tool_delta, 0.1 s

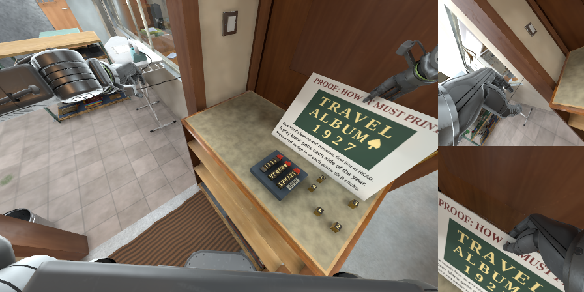R 501 273 439, -36 92 16, 73 17 66, 1, tips 13 32 105, 18 47 106, 4 44 106, -11 45 102, -24 48 91. L -239 228 425, 3 88 47, -5 47 -88, 18, tips 12 -17 104, 12 -61 106, 6 -36 63, -8 -34 56, -17 -33 50. Base. Camera 537, 0 76 65, 100 0 0

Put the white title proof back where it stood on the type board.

R502490497500500500499t503525486i499483492m500494495r500495500l500493500 L500500500500500500499t500500500i500500500r501500500l500500500
